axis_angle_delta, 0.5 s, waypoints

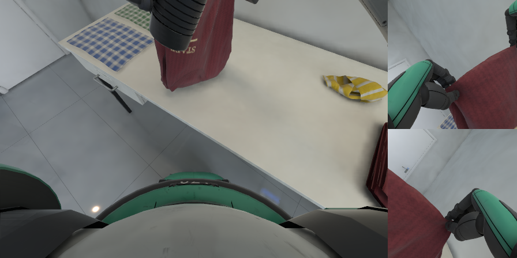R 658 -103 1128, 56 50 -66, 49 45 75, 0, tips 15 39 123, 22 49 125, 3 45 125, -12 47 122, -28 49 109. L 516 52 1132, 73 18 -66, -64 -16 -75, 3, tips 16 -43 123, 21 -62 126, 3 -60 126, -13 -55 123, -28 -55 109. Base. Head 0 57. Camera 129 0 1253, 41 0 -91, 0 -100 0

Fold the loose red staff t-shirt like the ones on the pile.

right position: -4.0 0.2 4.9; rotation: 0.30 -0.43 -0.85 11.1; gripper: 0.0; thumb: 0.4 3.1 -1.6; index: -0.3 -2.1 -1.0; middle: 0.3 -0.8 -0.5; little: 0.0 0.0 0.0
left position: 0.3 3.2 5.1; rotation: 0.09 -0.51 -0.86 10.9; gripper: 0.0; thumb: 0.3 -3.1 -1.6; index: -0.1 2.1 -0.9; middle: 0.1 1.1 -0.5; ring: 0.0 0.2 -0.1; little: 0.0 0.1 0.0
base: 0.0 0.0 0.0
head: 0.0 -0.1
